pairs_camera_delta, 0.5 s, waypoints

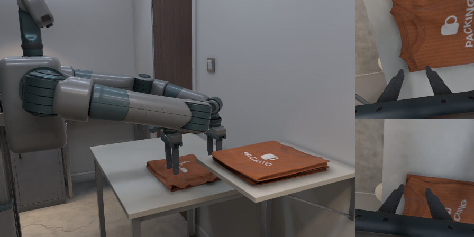R -22 218 1362, 4 97 24, -40 -20 89, 62. L 172 194 1452, 5 97 23, -41 -19 89, 62. Base. Camera 1411, -1 -97 -23

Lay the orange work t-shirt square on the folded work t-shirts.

R: position x=-5 y=+45 z=+31 rotation rx=+0.3 ry=-1.1 rz=+2.0 | L: position x=-8 y=+46 z=+30 rotation rx=+0.8 ry=-0.8 rz=+2.7 | base forward=+0 left=+0 turn_left=+0.0
